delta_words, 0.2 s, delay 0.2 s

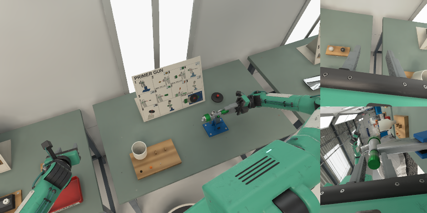R 342 1005 627, -93 -1 -37, 2 100 -8, 32. L -385 842 348, -23 65 73, 95 0 30, 53. Base. Camera 1180, -1 84 55, 100 1 0

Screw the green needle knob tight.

R down 1 near 1 tipaway 45 cw 1 tipleft 18 L right 0 B500500500
